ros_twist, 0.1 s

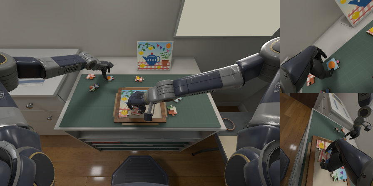R 377 18 82, 0 1 -100, 40 92 1, 26, tips 15 18 124, 15 75 125, 6 43 69, -10 41 61, -21 40 55. L 668 225 52, 2 0 -100, -99 14 -2, 32, tips 15 -14 124, 15 -80 126, 6 -43 74, -10 -41 66, -22 -39 59. Base. Head 0 54. Camera 108 1 605, 58 0 -81, 0 -100 0

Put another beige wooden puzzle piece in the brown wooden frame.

right_twist: {linear: {x: 0.013, y: 0.070, z: -0.069}, angular: {x: 0.00, y: -0.06, z: 0.62}}
right_gripper: {position: 0.012}
right_thumb: {thumb_x: 0.000, thumb_y: 0.000, thumb_z: 0.000}
right_index: {index_x: 0.000, index_y: 0.000, index_z: 0.000}
right_middle: {middle_x: 0.000, middle_y: 0.000, middle_z: 0.000}
right_ring: {ring_x: 0.000, ring_y: 0.000, ring_z: 0.000}
right_little: {little_x: 0.000, little_y: 0.000, little_z: 0.000}
left_twist: {linear: {x: 0.002, y: 0.007, z: -0.006}, angular: {x: -0.03, y: 0.01, z: -0.01}}
left_gripper: {position: 0.032}
left_thumb: {thumb_x: 0.000, thumb_y: 0.000, thumb_z: 0.000}
left_index: {index_x: 0.000, index_y: 0.000, index_z: 0.000}
left_middle: {middle_x: 0.000, middle_y: 0.000, middle_z: 0.000}
left_ring: {ring_x: 0.000, ring_y: 0.000, ring_z: 0.000}
left_little: {little_x: 0.000, little_y: 0.000, little_z: 0.000}
cmd_vel: {linear: {x: 0.000, y: 0.000}, angular: {z: 0.00}}
head: {pan: 0.00, tilt: 0.00}
